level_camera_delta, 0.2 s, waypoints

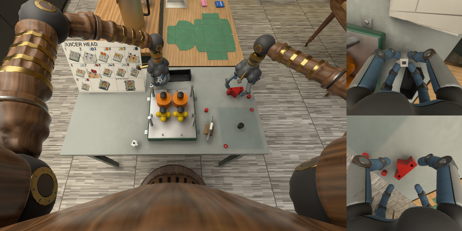R 388 748 559, 0 100 0, -10 0 99, 104, tips 0 -62 179, 61 0 179, 0 62 179, -62 0 179. L -86 795 632, 0 100 1, -86 0 51, 32, tips 0 25 180, 26 0 180, 0 -26 180, -26 0 179. Base. Head 0 64. Camera 837, 0 90 43, 100 0 0

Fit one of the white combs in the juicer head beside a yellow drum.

R500500500500500500499t500501500i501500500m500500500r500500500 L500500500500500500485t500496497i495500497m500506497r505500497 B500500500
